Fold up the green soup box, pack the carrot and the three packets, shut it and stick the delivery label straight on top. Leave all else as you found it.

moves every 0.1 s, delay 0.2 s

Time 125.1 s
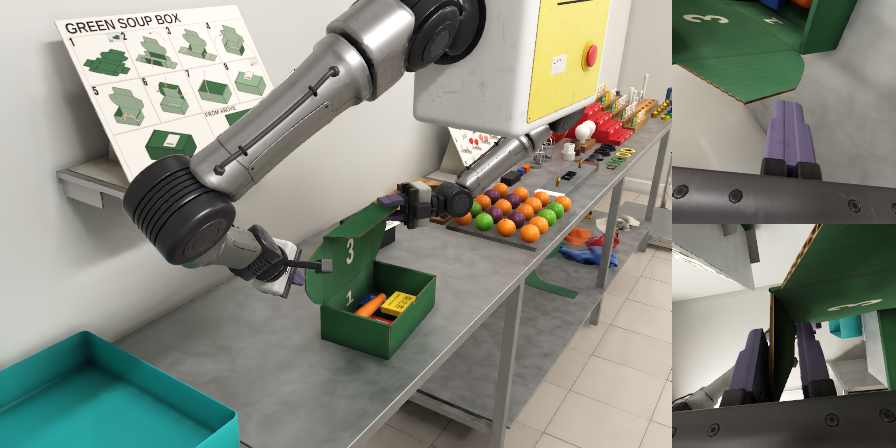C523 R528631580406501466501600499030e633580617 L482645522534565568471576442000e455569424

R523500518484506485500
R513504519479509482495
R505506520476511481500e507487506
R502506519475512480493e504488507
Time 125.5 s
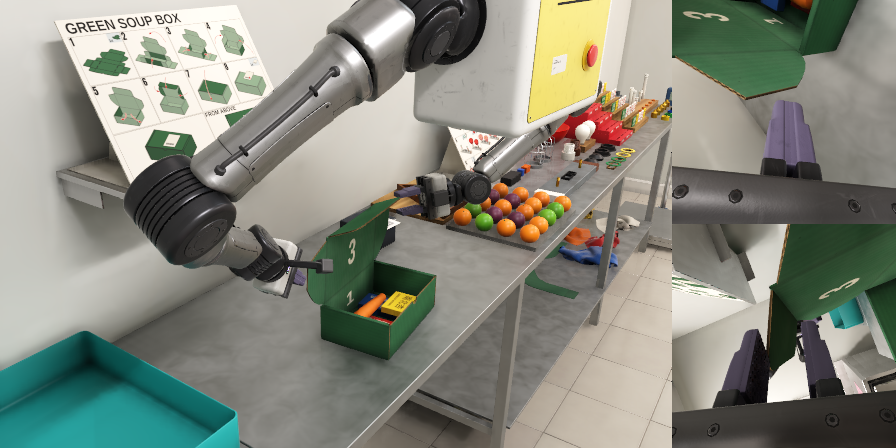C523 R538631587405515472522594476029e641571620 L482645523534565568471576442000e455569424

R502506519474512480500
R502507518474512480494
R503507519475512480500
R503506518475512481500
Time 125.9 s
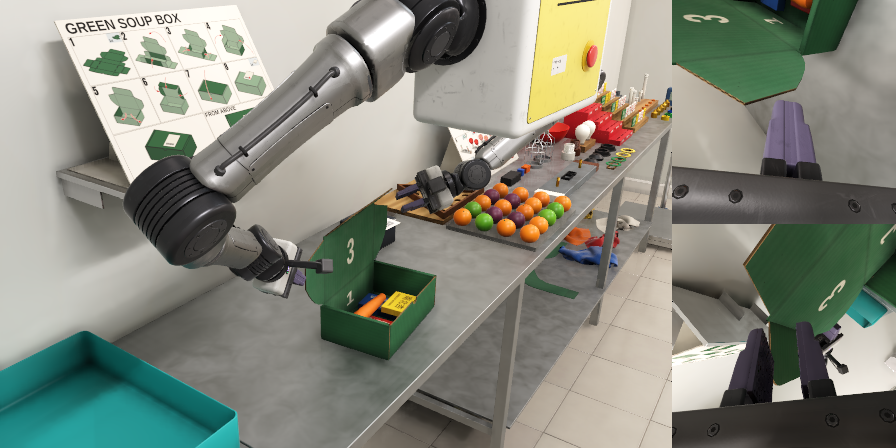C523 R538634595408534479539569439020e642567623 L482645523534565568471576442000e455569424

R503506518475512481500
R503507517475512480496e506502495
R503507517475512480500e507506492
R504507515475512480497e501503497
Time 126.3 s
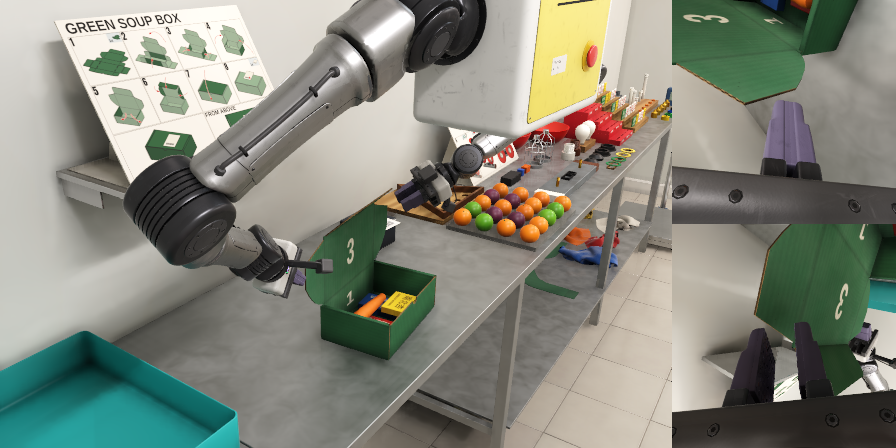C523 R539636603417552479540529413016e643565624 L482645523534565568471576442000e455569424

R502506516475512480500
R501506515475512480500
R501506513475512481500
R500506512475512481496
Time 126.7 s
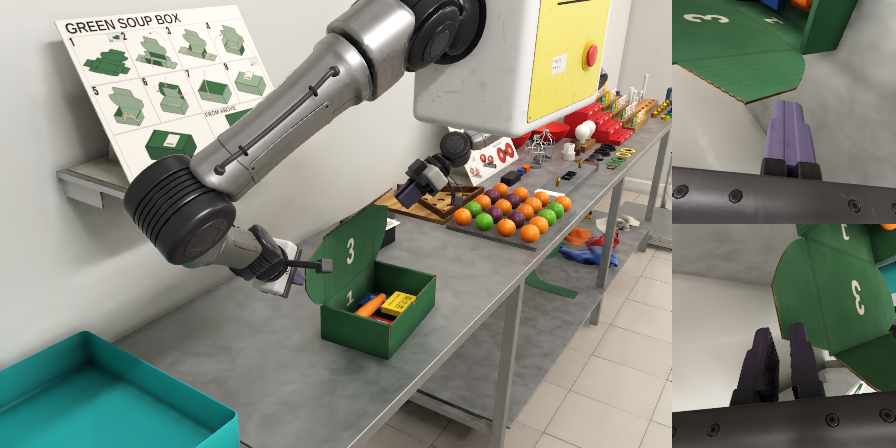C523 R541639610433567469523479405013e642565624 L482645523534565568471576442000e455569424

R499506511475511480500
R498506509475511480500
R496506506475512480500
R494507503474512480491
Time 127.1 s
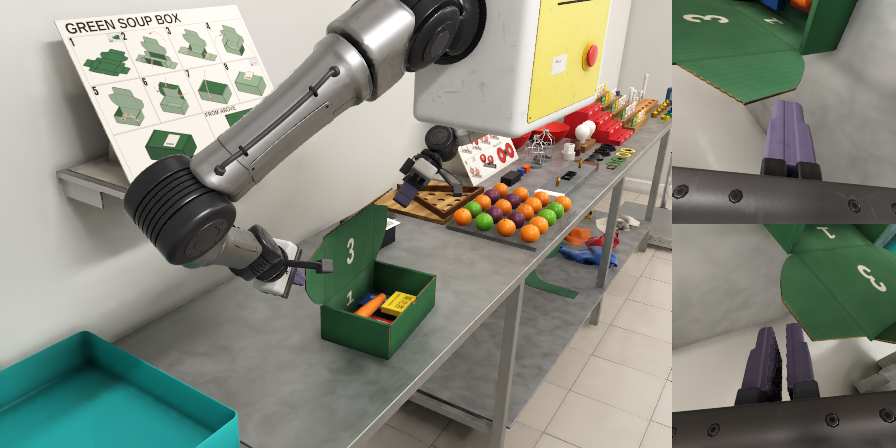C523 R540641614445571455500446416008e636567626 L482645523534565568471576442000e455569424

R488507498474512481500e473512503
R484507493477511482500
R488505493486507488500
hold
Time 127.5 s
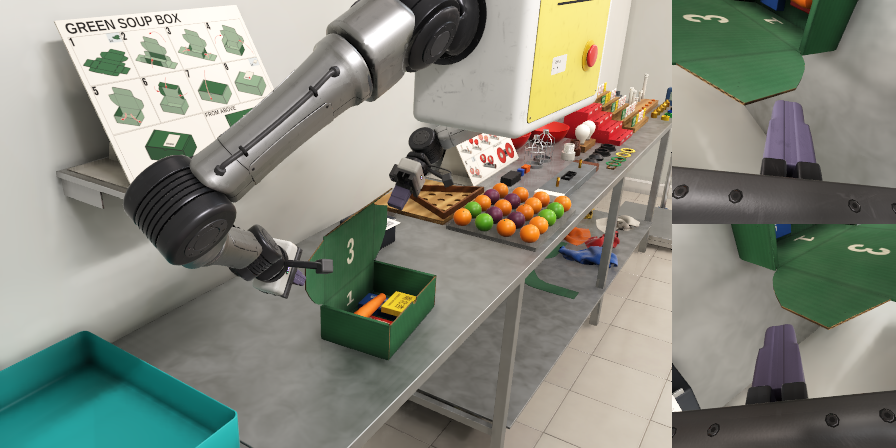C523 R535645613457565437466424445000e625572627 L482645523534565568471576442000e455569424

hold
hold
R496501494 L505500507
R492501487 L509501514500499500500
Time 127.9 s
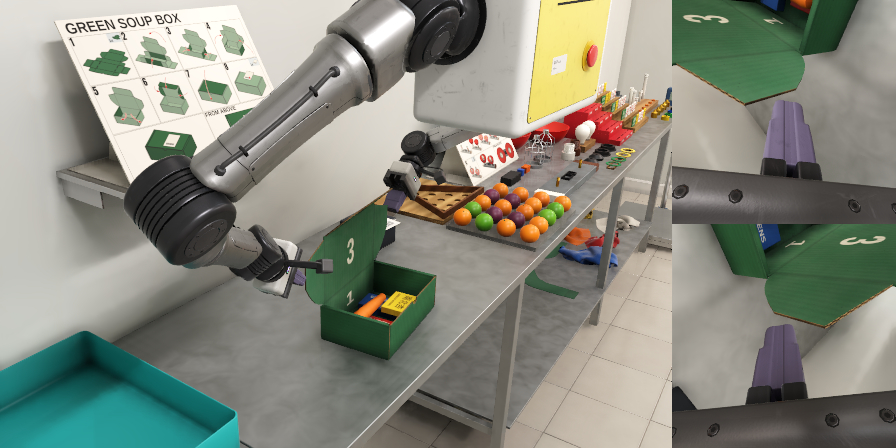C523 R535645612457564437464423447000e623573626 L482645523534565568471576442000e455569424

R492501486 L510501514
R496501490 L508501509
R503502490 L511502502
R509503485499499500500 L517503499
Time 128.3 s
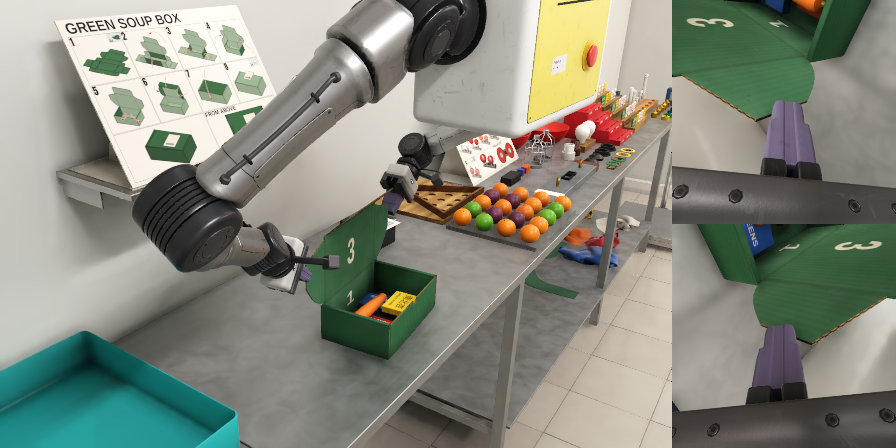C523 R532645608457565437464424446000e622574626 L485645527533565568471576442000e457573426

R514504480 L523503497
R515504476 L527503498
R514504471 L531503502
R510503468 L532503506
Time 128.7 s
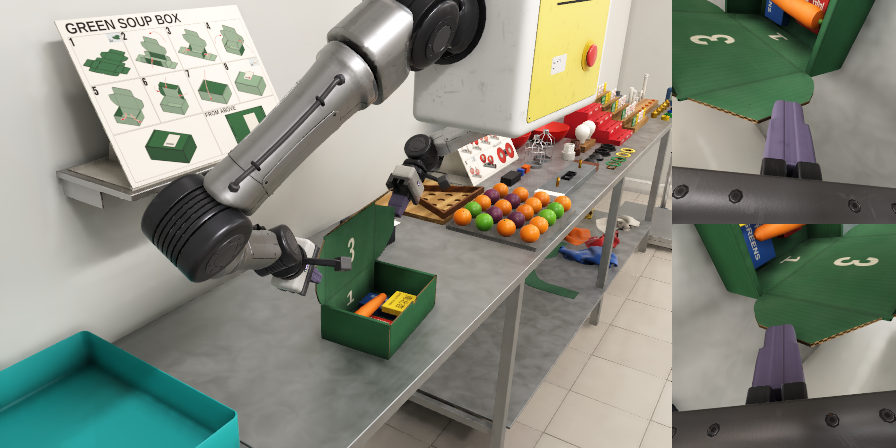C523 R538645603457564436464423447000e627573625 L493645525534565569471576442000e462576423

R504502467 L530502512
R499502467e500502498 L527501516
R493501468 L524501521
R491500476 L517500519
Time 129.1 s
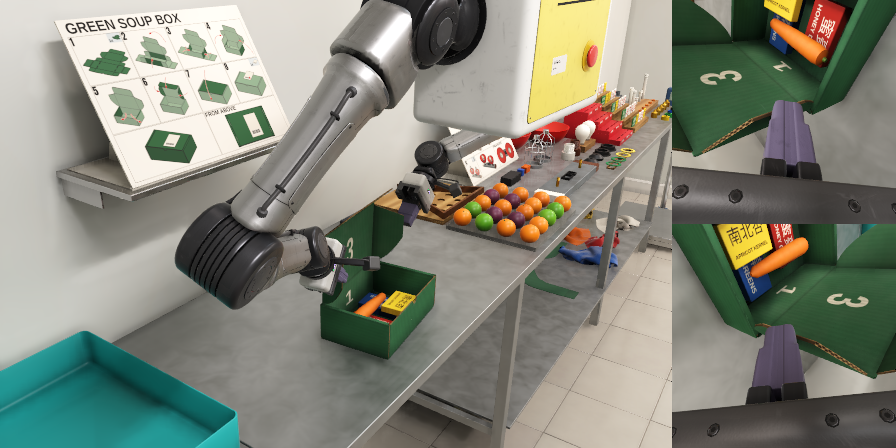C523 R540646588457564436464423447000e630574624 L507646530534565569471576442000e472586424

R500498503 L497498498
R509496533 L476496476
R504494548 L459494473
R490493544 L456493488
